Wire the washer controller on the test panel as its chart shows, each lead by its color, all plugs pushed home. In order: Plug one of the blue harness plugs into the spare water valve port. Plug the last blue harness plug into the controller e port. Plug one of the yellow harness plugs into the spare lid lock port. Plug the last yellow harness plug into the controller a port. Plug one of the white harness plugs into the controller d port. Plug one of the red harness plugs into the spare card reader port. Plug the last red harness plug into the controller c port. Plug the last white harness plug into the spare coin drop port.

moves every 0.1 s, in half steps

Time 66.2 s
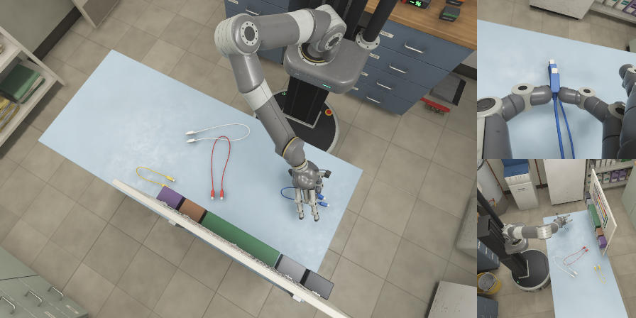C572 R560773296543575449450473418006t500482658i530595677m500512659r470602674e491650385

R421470485491524527500
R419470487490524529500
R423470489490524529500
R421468489490524529500
R418468491488524528500
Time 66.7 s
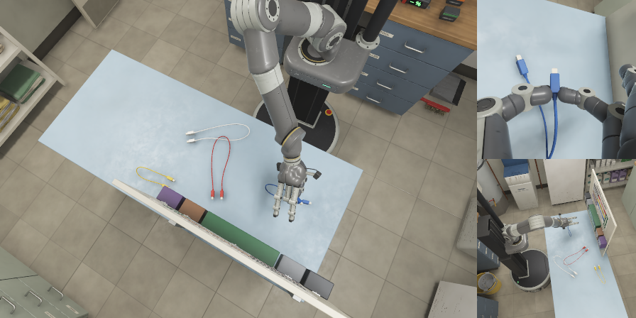C572 R537765292509576436442452434006t500482658i530595677m500512659r470602674e503633388

R418468494488526528500
R419468497490526529500
R419466497490524529500
R420468501490526529500
R418468503490526529500
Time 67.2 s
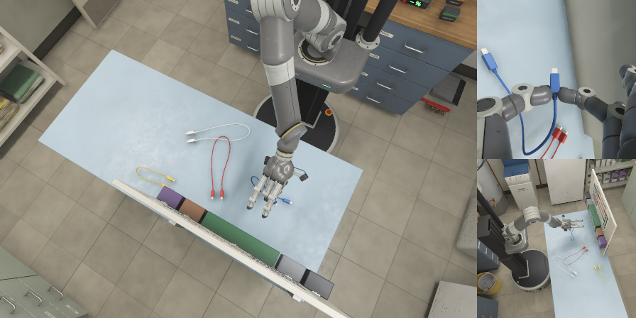C572 R513755292475568431444432453006t500482658i530595677m500512659r470602674e515623387

R420466503490526529500
R422466505490526529500
R423466508490524529500
R423468510490526529500
R424468512490526531500
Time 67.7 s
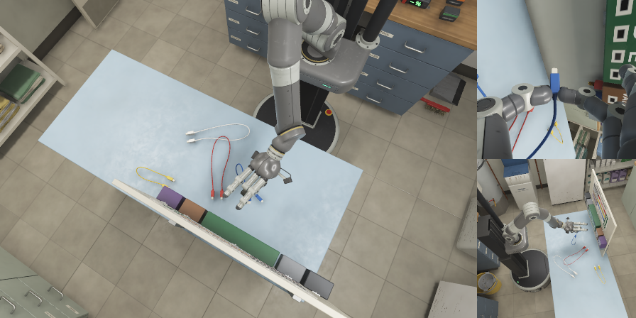C572 R491745294443551435455415473006t500482658i530595677m500512659r470602674e520622384

R428468515490526531500e499518473
R430468517490526529500
R432470517490526529500
R433472518490526529500
R435472520490526529500
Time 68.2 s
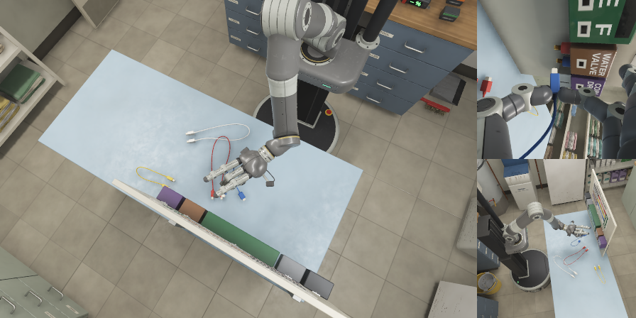C572 R471736300419527448475404489006t500482658i530595677m500512659r470602674e520626377

R437472523490526529500
R441474523490524529500e486540465
R444476526488526528500
R446478524488526528500
R465486514491522527500
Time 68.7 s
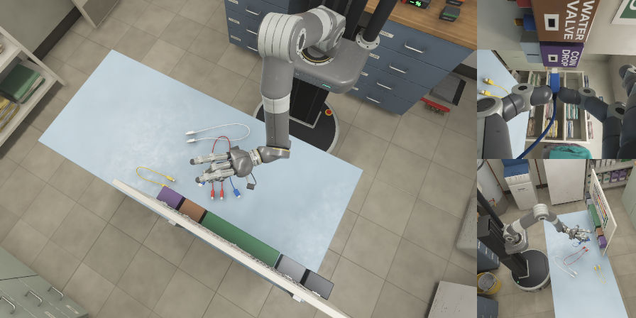C572 R455728307406500467499400502006t500482658i530595677m500512659r470602674e518635369

R485494501494518521500
R512504480495514515500
R532514461496508509500
R534518449499504504500e515540462
R526514448e509534473
